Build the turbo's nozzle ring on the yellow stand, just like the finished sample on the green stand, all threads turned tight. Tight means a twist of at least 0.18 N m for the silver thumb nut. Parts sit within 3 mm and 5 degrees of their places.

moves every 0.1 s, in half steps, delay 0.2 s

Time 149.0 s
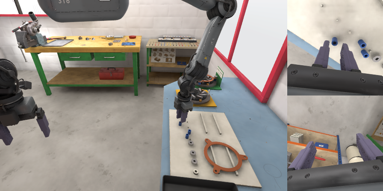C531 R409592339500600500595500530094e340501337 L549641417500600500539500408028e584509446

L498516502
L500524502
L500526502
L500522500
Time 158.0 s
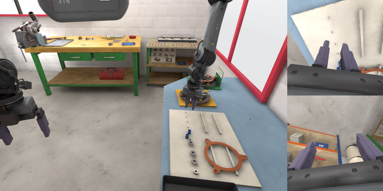C531 R409592339500600500595500530094e340501337 L563631428500600500584500446029e587495457

L485534421500506500500
L489530447500504500500
L493522469
L498514488
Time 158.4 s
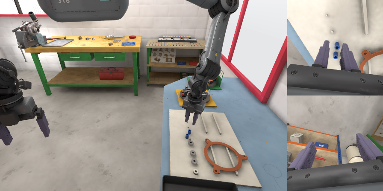C531 R409592339500600500595500530094e340501337 L559637406500600500581500441029e585507444

hold
hold
hold
hold
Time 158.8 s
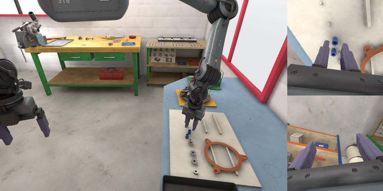C531 R409592339500600500595500530094e340501337 L558641401500600500580500440029e584511440

L500504500500502500500
L500510500
L498518502500502500500
L498524502
L500526500
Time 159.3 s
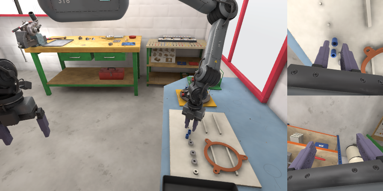C531 R409592339500600500595500530094e340501337 L558642401500600500579500439029e583512440

L500522498
L500516500
L500508502
hold
